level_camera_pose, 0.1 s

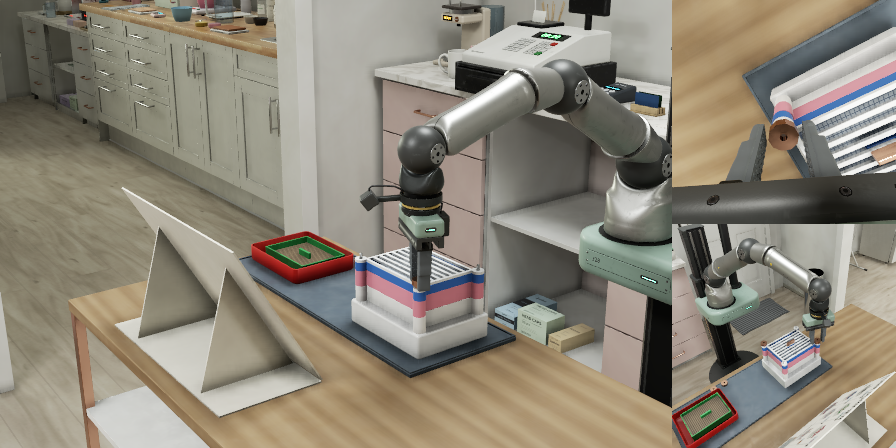R 126 621 1500, -1 100 1, -20 -1 98, 33. Base. Camera 771, -1 33 94, 100 2 0
R532655625499600501480499598033 B500500500

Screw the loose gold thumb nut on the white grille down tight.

R531655625499600500437499578033
